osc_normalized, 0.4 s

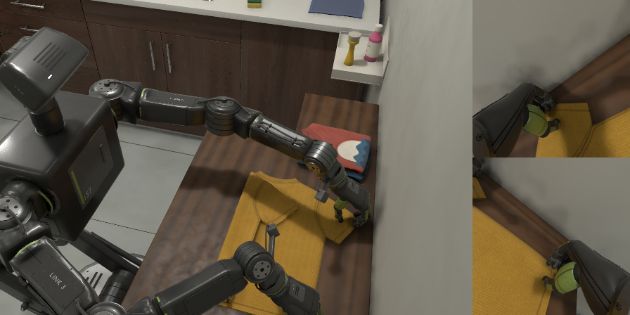R 650 -148 16, 1 1 -100, 100 0 1, 22, tips 15 28 124, 21 65 125, 4 65 126, -13 65 121, -28 67 109. L 739 147 16, 0 0 -100, -100 0 0, 24, tips 15 -27 125, 21 -66 125, 4 -66 125, -13 -65 122, -28 -68 109. Base. Camera 624 -614 933, -18 70 -70, 97 26 1

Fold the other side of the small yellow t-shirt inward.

[-0.036, 0.001, 0.000, 0.000, 0.000, 0.000, 0.82, 0.000, 0.032, 0.001, 0.000, -0.042, 0.001, 0.000, -0.049, 0.001, 0.000, -0.044, 0.000, 0.002, -0.045, 0.000, -0.035, -0.001, 0.000, 0.000, 0.000, 0.000, 0.78, 0.000, -0.034, 0.000, 0.000, 0.031, 0.001, 0.000, 0.042, 0.000, 0.000, 0.053, 0.001, -0.001, 0.045, 0.000, 0.000, 0.000, 0.000]
